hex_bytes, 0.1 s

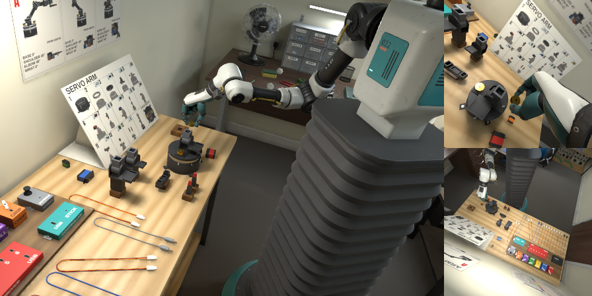R -8 596 1044, 0 100 1, -98 0 18, 10, tips 16 28 124, 16 62 126, 6 45 63, -10 43 56, -22 41 51. Base. Camera 758, 10 55 83, 99 -17 0

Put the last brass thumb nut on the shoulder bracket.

7FF7F3877800800800FFF800800800800800800800800800800800800800800800800800800
